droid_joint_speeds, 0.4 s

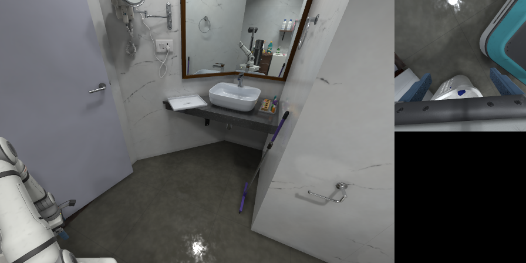R joints -44 44 125 0 14 94, 351 279 504, -3 -3 -100, -76 -65 4, 110. Torso joints 249. Base. Camera -95 -389 1434, 83 -3 -56, -2 -100 3

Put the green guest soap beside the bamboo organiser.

[0.52, -0.34, 0.09, 0.06, 0.20, -0.26, 0.00, 0.000, 0.000, 0.000, 0.000]
